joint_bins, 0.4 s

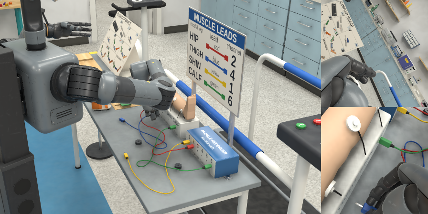R joints 64 24 -64 73 -125 95 -6, 567 12 48, 37 34 -87, -31 -84 -46, 6, tips 17 35 123, 24 58 125, 6 58 124, -14 43 56. L joints -14 24 47 132 -98 63 -111, 441 331 390, 60 -80 -2, -78 -59 21, 96, tips 17 13 122, 29 -106 123, 6 -107 125, -18 -107 121. Torso joints 656. Base. Camera -548 -1249 941, 60 66 -46, 74 -67 0

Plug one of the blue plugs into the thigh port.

131 125 132 109 134 126 113 0 128 128 128 128 128 128 128 128 128 128 128 128 128 128 128 128 128 128 128 255 128 128 128 128 128 128 128 128 128 128 128 128 128 128 128 128
